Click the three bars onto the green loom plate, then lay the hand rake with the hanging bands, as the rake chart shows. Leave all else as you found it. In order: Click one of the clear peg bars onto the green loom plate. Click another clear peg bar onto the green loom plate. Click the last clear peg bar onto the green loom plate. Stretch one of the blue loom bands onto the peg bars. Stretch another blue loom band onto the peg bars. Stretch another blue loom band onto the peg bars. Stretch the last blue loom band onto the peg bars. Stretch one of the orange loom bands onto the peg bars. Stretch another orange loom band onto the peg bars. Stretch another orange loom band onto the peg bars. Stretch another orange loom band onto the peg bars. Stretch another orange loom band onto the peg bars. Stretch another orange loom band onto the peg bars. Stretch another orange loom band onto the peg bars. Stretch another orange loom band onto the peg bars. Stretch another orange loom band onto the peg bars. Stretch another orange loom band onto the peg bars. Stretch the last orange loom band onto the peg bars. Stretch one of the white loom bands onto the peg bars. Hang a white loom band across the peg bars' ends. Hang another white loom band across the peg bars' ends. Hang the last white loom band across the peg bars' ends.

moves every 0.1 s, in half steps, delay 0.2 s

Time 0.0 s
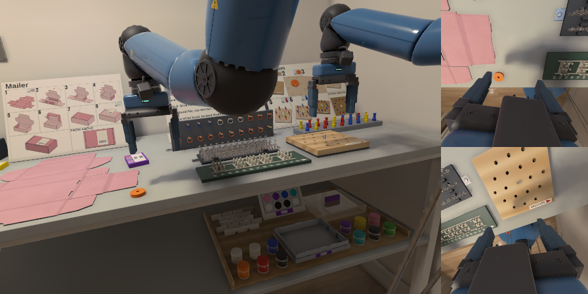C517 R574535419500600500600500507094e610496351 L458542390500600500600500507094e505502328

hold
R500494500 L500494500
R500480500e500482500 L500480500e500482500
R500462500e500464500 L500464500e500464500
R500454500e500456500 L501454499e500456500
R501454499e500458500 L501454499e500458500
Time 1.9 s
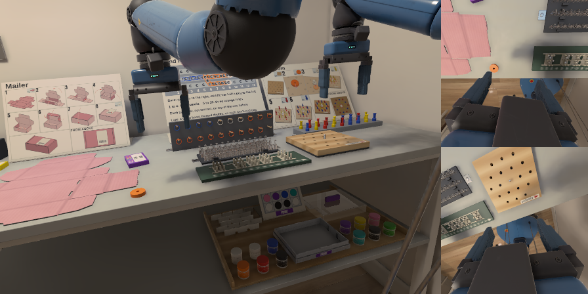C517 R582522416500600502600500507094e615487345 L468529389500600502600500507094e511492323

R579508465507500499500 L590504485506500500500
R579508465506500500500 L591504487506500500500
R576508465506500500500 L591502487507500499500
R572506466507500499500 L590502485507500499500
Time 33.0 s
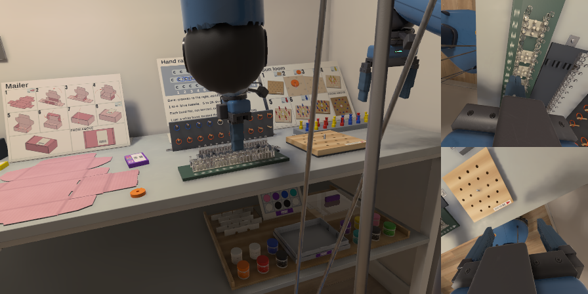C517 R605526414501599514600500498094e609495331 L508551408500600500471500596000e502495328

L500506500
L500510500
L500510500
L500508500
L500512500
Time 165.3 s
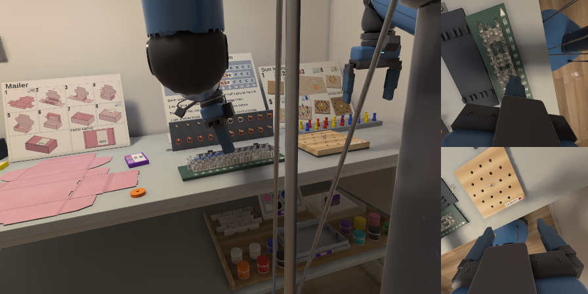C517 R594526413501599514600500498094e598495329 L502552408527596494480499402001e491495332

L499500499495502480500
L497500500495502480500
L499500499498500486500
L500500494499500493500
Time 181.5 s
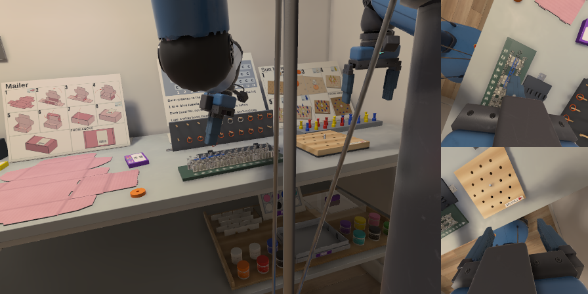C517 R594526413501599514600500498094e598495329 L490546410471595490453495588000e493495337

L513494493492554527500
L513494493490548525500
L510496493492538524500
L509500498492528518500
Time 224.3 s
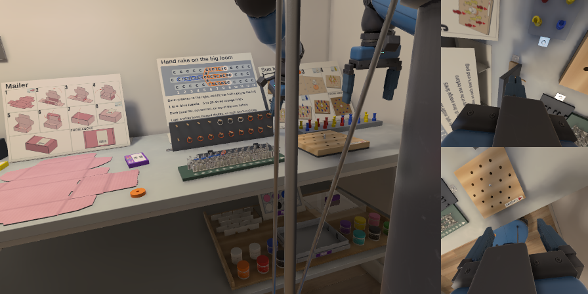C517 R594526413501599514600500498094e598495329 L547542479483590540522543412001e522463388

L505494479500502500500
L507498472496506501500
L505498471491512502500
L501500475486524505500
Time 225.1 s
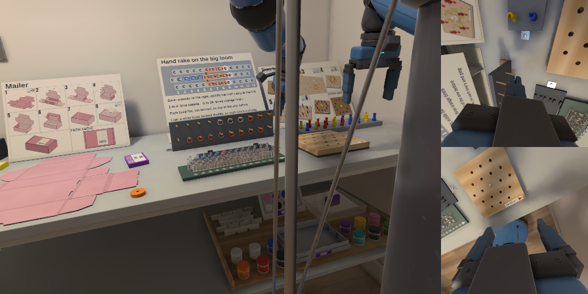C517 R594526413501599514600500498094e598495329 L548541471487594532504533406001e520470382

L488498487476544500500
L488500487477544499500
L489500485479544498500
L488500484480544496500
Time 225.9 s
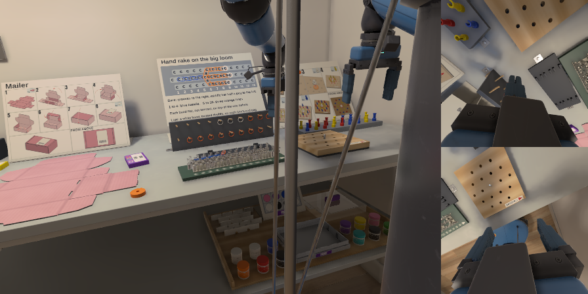C517 R594526413501599514600500498094e598495329 L543541464499600503441502419001e515465389

L481500477497502497500
L481502477497500497500
L483502478497500497500
L483502478
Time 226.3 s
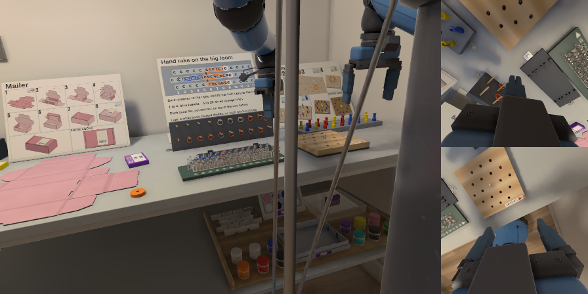C517 R594526413501599514600500498094e598495329 L539541460502600499435500424001e511470385

L483502478497500497500
L481502477
L480500478497500497500
L483500478
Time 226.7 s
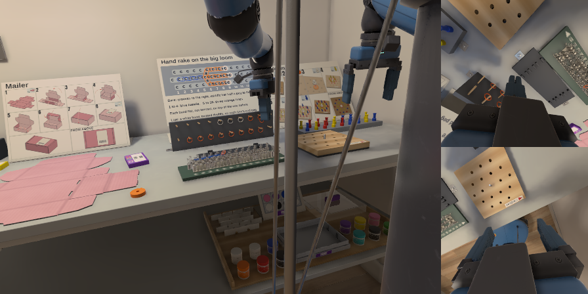C517 R594526413501599514600500498094e598495329 L535542454504600497435500424001e508475380

L483502478497500497500
L483502478497500497500
L483502478497500497500
L483502478
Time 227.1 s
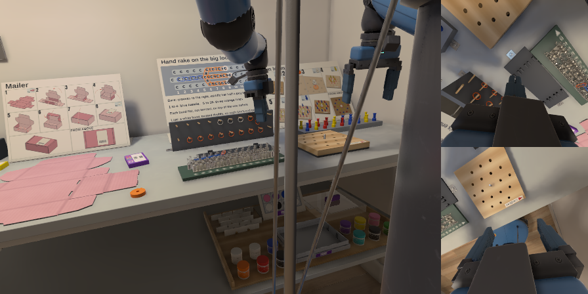C517 R594526413501599514600500498094e598495329 L531542449506600495435500424001e505479375

L481502477497500497500
L483500478497500497500
L483500478497500497500
L481502479497500497500
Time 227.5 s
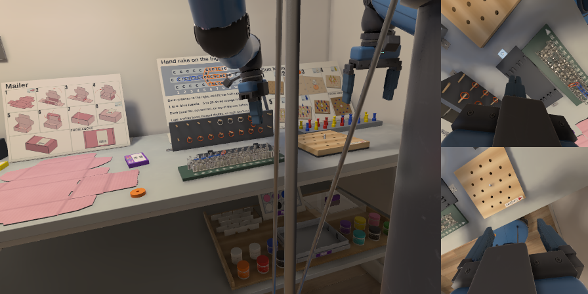C517 R594526413501599514600500498094e598495329 L527542445508599494435500424001e502483371

L480502478
L483502478497500497500
L483502478
L483502478497500497500
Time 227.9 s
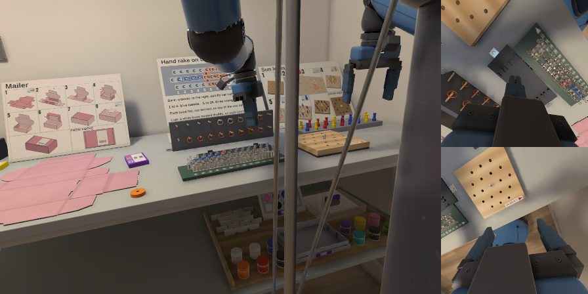C517 R594526413501599514600500498094e598495329 L523543440510599492435501424001e499485366

L481502477496500498500
L483500478496500498500
L483502478497500497500
L483502478
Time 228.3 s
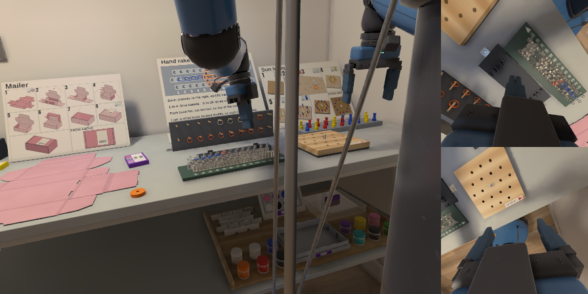C517 R594526413501599514600500498094e598495329 L519543435513599490435500424001e497488362

L481502477497500497500
L483500478
L483500478497500497500
L483502478
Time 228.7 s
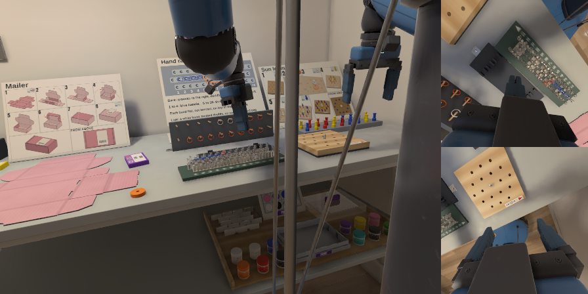C517 R594526413501599514600500498094e598495329 L514544430515598488435500424001e495489358

L481502479497500497500
L483502478497500497500
L483502478497500497500
L481502477
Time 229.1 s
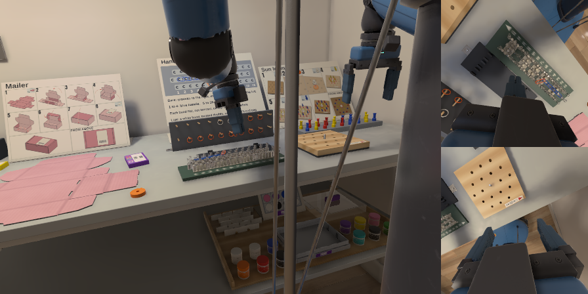C517 R594526413501599514600500498094e598495329 L510544425517598486435500424001e493491354

L481502477499498499500
L484502480499490501500
L485502484500480503500
L491502490504466507500
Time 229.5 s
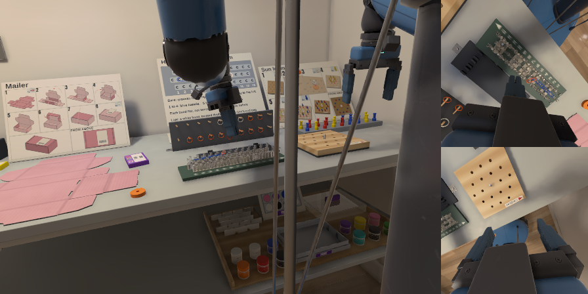C517 R594526413501599514600500498094e598495329 L506544420519597485436500423001e492492350

L496502496507452513500
L499502499508442514500
L499502501509438513500
L497500503512436510500
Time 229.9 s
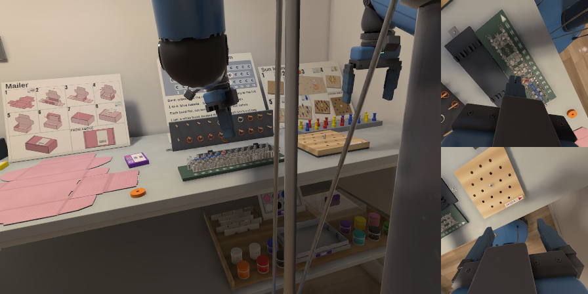C517 R594526413501599514600500498094e598495329 L504545418516598492457499410001e492494343

L497500503514434506500
L494502500515434505500
L494500500517434504500
L493500495517434501500
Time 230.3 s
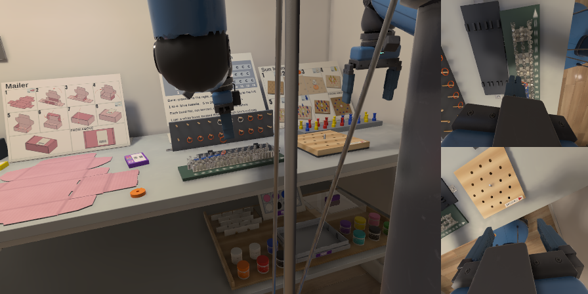C517 R594526413501599514600500498094e598495329 L503545419509599506504506400001e492495335

L492500497517434498500
L492498497520436495500
L492496500521436494500
L489498494522436491500
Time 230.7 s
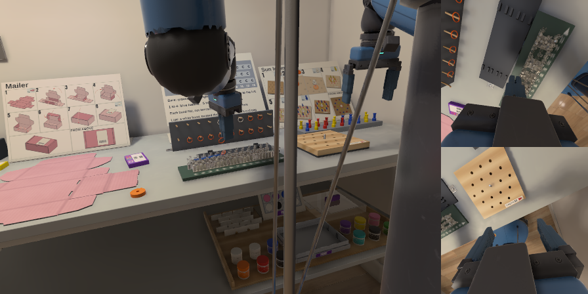C517 R594526413501599514600500498094e598495330 L501545419501598521552518416001e491495327

L489498494525436488500
L489496494525440485500
L489496491526440484500
L488498490529442481500
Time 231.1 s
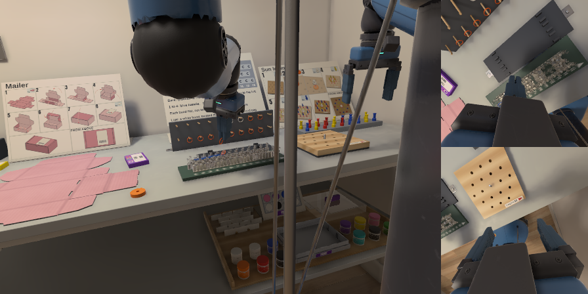C517 R594526413501599514600500498094e598495330 L499545419493593537586524455001e490495319

L488498487529444479500
L488496490526448478500
L491498490525454480500
L493500493519466485500
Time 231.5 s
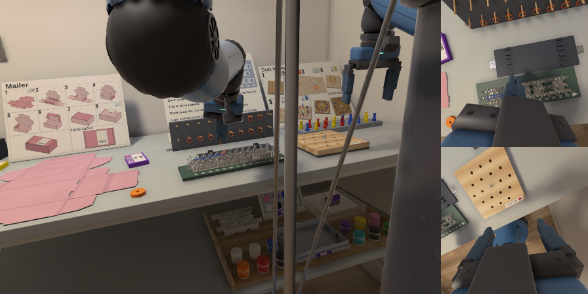C517 R594526413501599514600500498094e598495329 L497544418487586549598517495001e487494310

L496506493512480489500
L497510497507490493500
L499512499
L500506500
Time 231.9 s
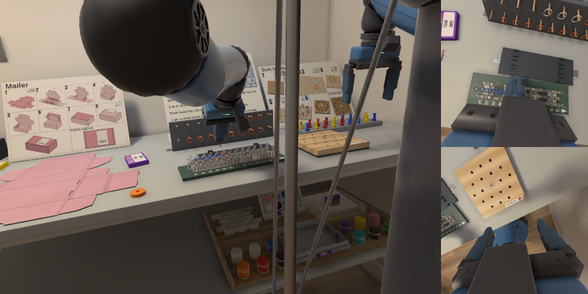C517 R594526413501599514600500498094e598495329 L495545417482579558596501528001e486493305

hold
hold
hold
L500506503501500501500
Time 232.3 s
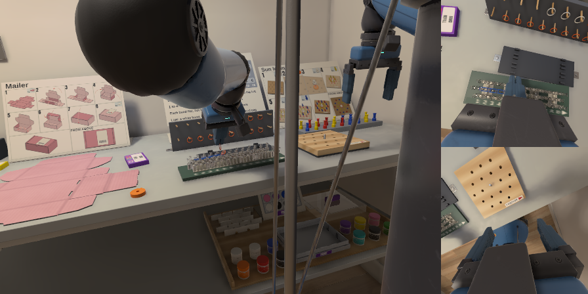C517 R594526413501599514600500498094e598495329 L495546416482579559596500529001e485493305

L500510506
L500516506
L501520507503500500500
L504524507
L506522497
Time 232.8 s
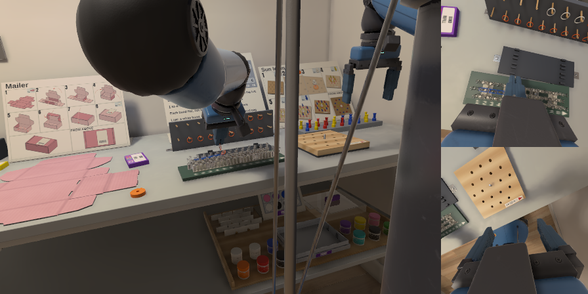C517 R594526413501599514600500498094e598495329 L495546417482579559596500529001e485493305

L507508499499500501500
L511502500497500500500
L513500502496500498500
L511500503496500498500
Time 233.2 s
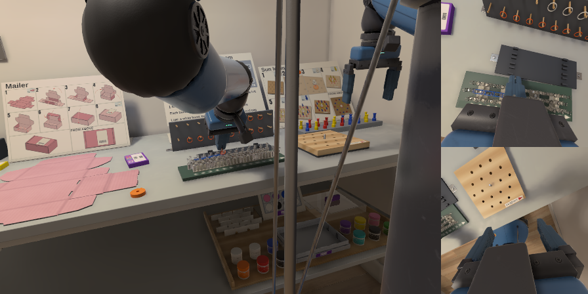C517 R594526413501599514600500498094e598495329 L496550418482578560596500529001e485493307

L511500503494500500500
L510500502493500498500
L508500503490500495500
L506502503487500495500
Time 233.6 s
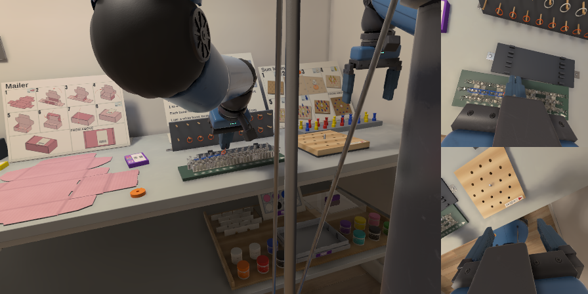C517 R594526413501599514600500498094e598495329 L499551419482580557596501529001e486494309

L504502504485500495500
L504500504485500495500
L504500504485500495500
L504502504482500495500
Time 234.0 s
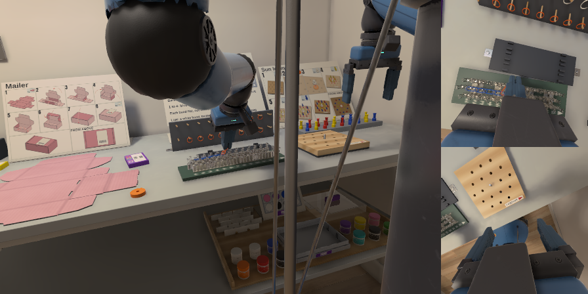C517 R594526412501599514600500498094e598495329 L500551419485585550596500529001e487494313

L503504503482500495500
L503502503485500495500
L503502500485500495500
L503500500485500495500
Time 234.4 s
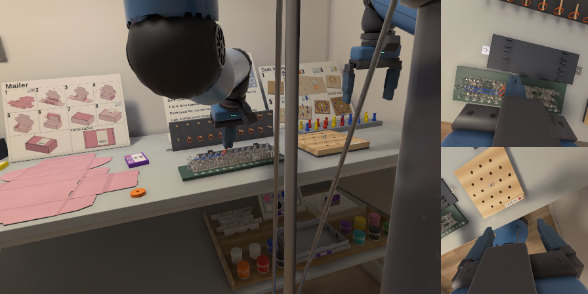C517 R594526413501599514600500498094e598495329 L501551420488592538596500529001e489495320

L504502502483500494500
L504502502483500494500
L504502502485500495500
L504502502485500495500
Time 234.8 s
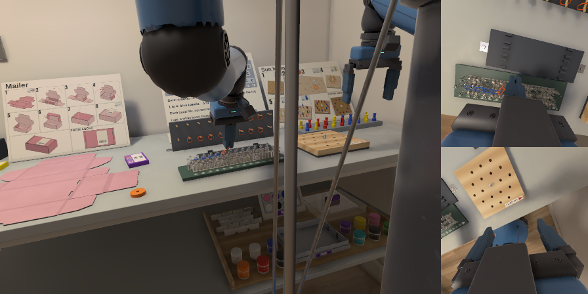C517 R594526413501599514600500498094e598495329 L502552420492596527596500529001e491495326

L504500502485500495500
L504500502485500495500
L503500500485500495500
L504500502485500495500
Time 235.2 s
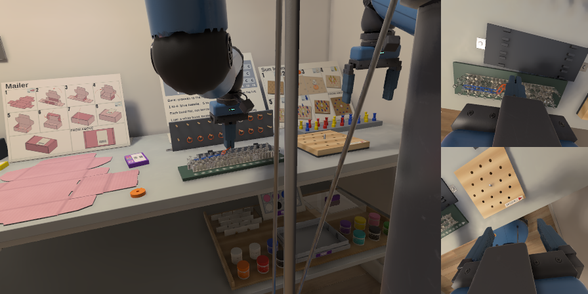C517 R594526413501599514600500498094e598495329 L502552421495599515596500529001e492495333

L504502502485500495500
L504502499487500495500
L505502493
L505502490
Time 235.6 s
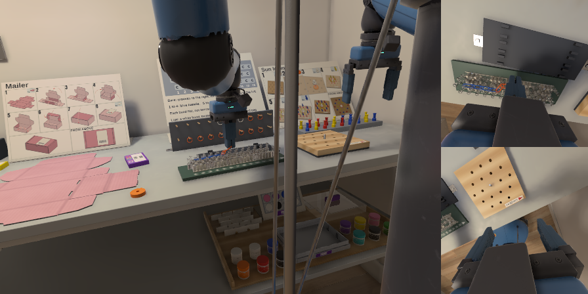C517 R594526413501599514600500498094e598495329 L503553421499600503596500529001e493494340

L505500487499504499500
L506500486497512500500
L506500486497524500500
L508500485497536500500
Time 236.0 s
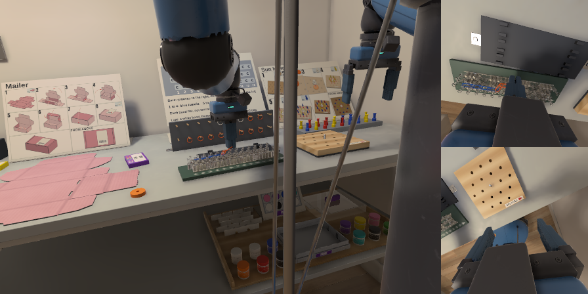C517 R594526413501599514600500498094e598495329 L504553421500600501596500528001e493494340

L507500493500550500500
L509500498500564500500
L508500500500570500500
L509500498500570500500
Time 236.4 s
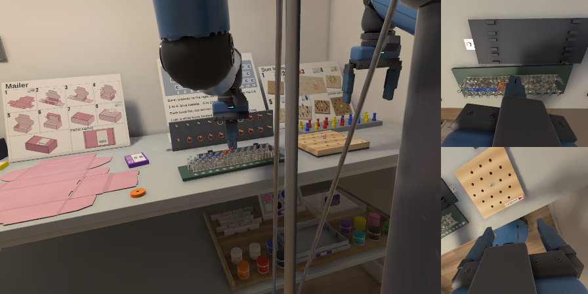C517 R594526412501599514600500498094e598495329 L505553418500600500600500501001e493494339

L509500495499572499500
L507500493499572499500
L507500493500572500500
L507500493500572500500
